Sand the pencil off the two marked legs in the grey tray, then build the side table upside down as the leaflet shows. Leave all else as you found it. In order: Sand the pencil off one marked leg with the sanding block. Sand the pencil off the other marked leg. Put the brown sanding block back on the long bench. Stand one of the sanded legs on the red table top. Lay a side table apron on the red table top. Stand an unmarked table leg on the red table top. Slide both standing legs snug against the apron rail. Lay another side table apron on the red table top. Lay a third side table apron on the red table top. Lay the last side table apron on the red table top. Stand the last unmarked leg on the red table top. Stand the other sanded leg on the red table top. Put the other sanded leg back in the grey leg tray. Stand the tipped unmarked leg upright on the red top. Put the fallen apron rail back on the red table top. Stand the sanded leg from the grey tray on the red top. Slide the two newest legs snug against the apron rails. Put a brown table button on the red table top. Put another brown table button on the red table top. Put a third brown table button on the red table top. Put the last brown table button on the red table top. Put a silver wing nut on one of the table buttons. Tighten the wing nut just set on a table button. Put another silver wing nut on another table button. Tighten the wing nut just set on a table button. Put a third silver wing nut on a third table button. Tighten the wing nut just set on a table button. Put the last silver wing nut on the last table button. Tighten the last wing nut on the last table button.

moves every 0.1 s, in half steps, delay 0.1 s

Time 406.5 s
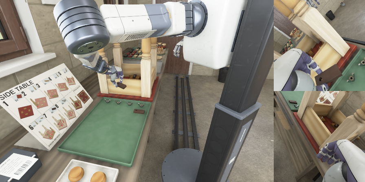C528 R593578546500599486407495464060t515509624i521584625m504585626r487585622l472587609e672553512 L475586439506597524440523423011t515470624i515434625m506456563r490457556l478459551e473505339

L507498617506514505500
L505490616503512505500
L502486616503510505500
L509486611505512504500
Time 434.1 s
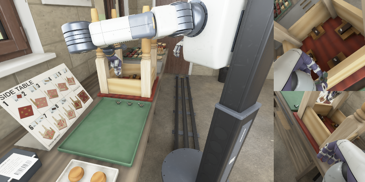C528 R593578546500599486407495464060t515509624i521584625m504585626r487585622l472587609e672553512 L470584476498599487474487404005t516467623i516439625m507455563r490457556l478459551e455516380

L528478532501464490500
L519488527492464485500
L513494527489462482500
L512498529488462484500e497502543
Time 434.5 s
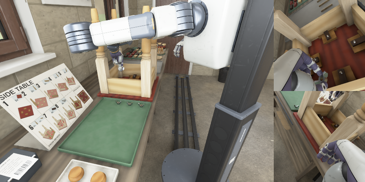C528 R593578545500599486407495464060t515509624i521584625m504585626r487585622l472587609e672553512 L475580483507599488497489401005t516467623i516439625m507455563r490457556l478459551e455517384

L512500532486462485500e497502546
L512502537486464488500e498500554
L513504543485464490500
L513508546484464491500
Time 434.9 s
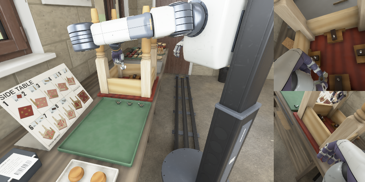C528 R593578545500599486407495464060t515509624i521584625m504585626r487585622l472587609e672553512 L478580489520596483520479404005t516467623i516439625m507455563r490457556l478459551e454517392

L510508549484462491500
L508510552484462494500
L508510555484462497500
L508512558483462498500
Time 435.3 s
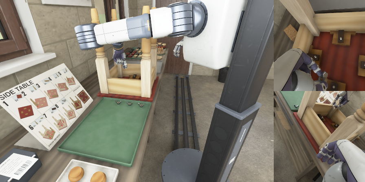C528 R593578545500599486407495464060t515509624i521584625m504585626r487585622l472587609e672553512 L480581499530593479541467415005t516467623i516439625m507455563r490457556l478459551e455519405

L507512559484462500500
L503512561483462501500
L501514559485464502500
L500514558485464505500
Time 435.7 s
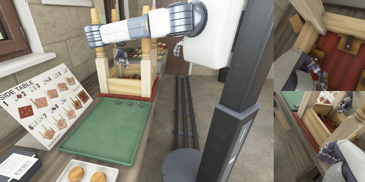C528 R593578546500599486407495464060t515509624i521584625m504585626r487585622l472587609e672553512 L481584510536590477561458432005t516467623i516439625m507455563r490457556l478459551e459520421

L498514557485462508500
L497512556486462509500
L495512554488462511500e546494578
L492512549488462514500
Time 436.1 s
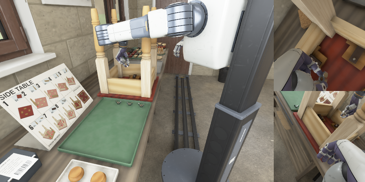C528 R593578546500599486407495464060t515509624i521584625m504585626r487585622l472587609e672553512 L481586521538590478577456454005t516467623i516439625m507455563r490457556l478459551e466521437

L490512542490464515500
L490514533493464518500
L488516526494464519500
L487518518496464520500
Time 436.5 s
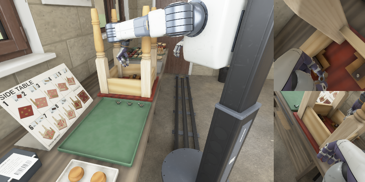C528 R593578546500599486407495464060t515509624i521584625m504585626r487585622l472587609e672553512 L479589529534592481590462478005t516467623i516439625m507455563r490457556l478459551e476520449

L488522508497464521500
L487526497500466524500
L485532487503468524500
L486538477505468525500
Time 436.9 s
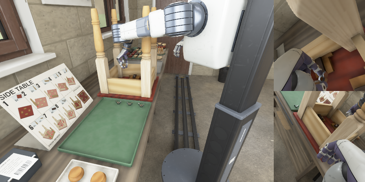C528 R593578546500599486407495464060t515509624i521584625m504585626r487585622l472587609e672553512 L476594530524596487597476501005t516467623i516439625m507455563r490457556l478459551e482522455

L486544467507468525500
L488552455509470526500e489522482
L488556450509472526500t501491498e487522478
L493548454508478521500
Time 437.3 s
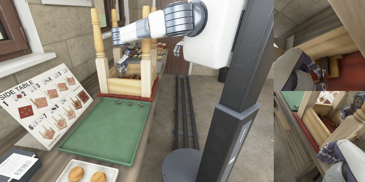C528 R593578546500599486407495464060t515509624i521584625m504585626r487585622l472587609e672553512 L473603524509599495598492520005t516467623i516439625m507455563r490457556l478459551e481526453

L496536465507484517500
L497520482
hold
hold
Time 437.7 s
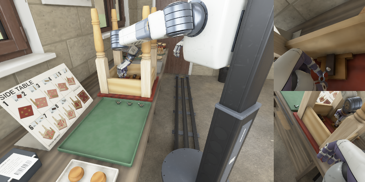C528 R593578545500599486407495464060t515509624i521584625m504585626r487585622l472587609e672553512 L471609518499600500596501529005t516467624i516439625m507455563r490457556l478459551e480530450

hold
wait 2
L485500502
L471502506501498498500
L461504508
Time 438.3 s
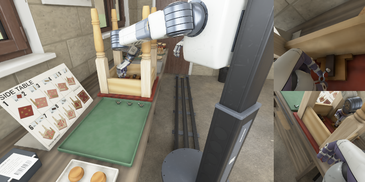C528 R593578545500599486407495464060t515509624i521584625m504585626r487585622l472587609e672553512 L470609519500600500596500529005t516467624i516439625m507455563r490457556l478459551e480530450

L465506507
L478508504
L490510502
L499512502
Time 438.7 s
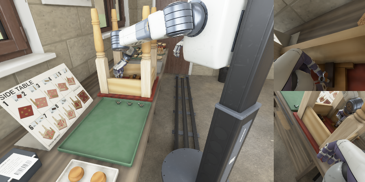C528 R593578545500599486407495464060t515509624i521584625m504585626r487585622l472587609e672553512 L464610520501600500596500530005t516467624i516439625m507455563r490457556l478459551e480531450

L500512500
hold
L500504500
hold
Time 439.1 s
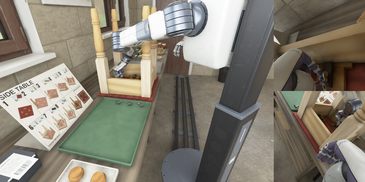C528 R593578546500599486407495464060t515509624i521584625m504585626r487585622l472587609e672553512 L464612520500600500596500530005t516467624i516439625m507455563r490457556l478459551e481532451

hold
hold
L500504500
L500508500t500493498i501508498
Lt500498499i500503499
